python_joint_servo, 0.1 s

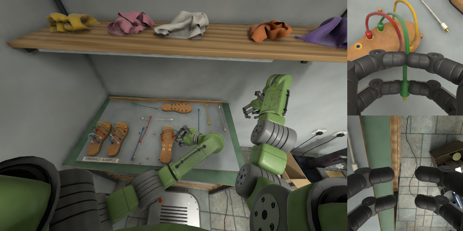R joints 27 36 54 12 135 126 -162, 595 -458 150, 1 0 -100, 0 -100 0, 21, tips 18 -18 131, 18 18 131, -18 19 131, -18 -19 131. L joints -54 -13 70 46 76 140 -44, 451 -10 116, 48 57 -67, 83 -54 13, 0, tips 18 7 130, 18 -6 130, -18 -10 129, -18 10 129. Torso joints 713. Base. Camera 109 2 733, 62 4 -78, 6 -100 0
right.servo_j([0.469, 0.623, 0.939, 0.213, 2.364, 2.205, -2.823])
right.gripper.move(0.021)
right.move_thumb(0.018, -0.018, 0.131)
right.move_index(0.018, 0.018, 0.131)
right.move_middle(-0.018, 0.019, 0.131)
right.move_ring(-0.018, -0.019, 0.131)
left.servo_j([-0.950, -0.227, 1.214, 0.806, 1.332, 2.447, -0.764])
left.gripper.move(0.000)
left.move_thumb(0.018, 0.007, 0.130)
left.move_index(0.018, -0.006, 0.130)
left.move_middle(-0.018, -0.010, 0.129)
left.move_ring(-0.018, 0.010, 0.129)
torso.move(0.713)
base.move(0.000, 0.000, 0.000)

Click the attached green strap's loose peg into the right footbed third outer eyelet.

right.servo_j([0.469, 0.622, 0.939, 0.214, 2.365, 2.204, -2.822])
right.move_thumb(0.018, -0.019, 0.131)
right.move_index(0.018, 0.019, 0.130)
right.move_ring(-0.018, -0.020, 0.131)
left.servo_j([-1.040, -0.386, 1.230, 0.880, 1.186, 2.315, -0.748])
left.move_thumb(0.018, -0.018, 0.108)
left.move_index(0.018, 0.030, 0.092)
left.move_middle(-0.018, 0.024, 0.097)
left.move_ring(-0.018, -0.024, 0.097)
base.move(0.000, 0.000, -0.001)
